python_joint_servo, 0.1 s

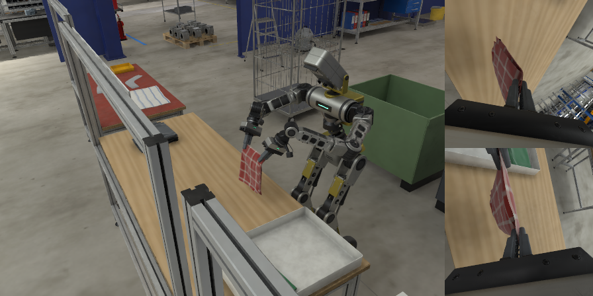R joints 78 11 -53 73 -129 81 -44, 631 -7 1070, 56 31 -77, 82 -5 58, 4. L joints 81 32 -59 76 -107 74 -61, 638 137 1071, 52 -37 -77, 82 -5 57, 5. Torso joints 399. Base. Camera 1467 1268 1977, -41 -75 -51, -86 51 -6
right.servo_j([1.353, 0.187, -0.918, 1.277, -2.259, 1.421, -0.761])
right.gripper.move(0.004)
left.servo_j([1.415, 0.559, -1.028, 1.323, -1.863, 1.285, -1.071])
left.gripper.move(0.005)
torso.move(0.399)
base.move(0.000, 0.000, 0.000)

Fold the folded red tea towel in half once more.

right.servo_j([1.363, 0.188, -0.917, 1.272, -2.247, 1.423, -0.771])
right.gripper.move(0.003)
left.servo_j([1.424, 0.558, -1.027, 1.321, -1.859, 1.290, -1.070])
left.gripper.move(0.004)
torso.move(0.375)
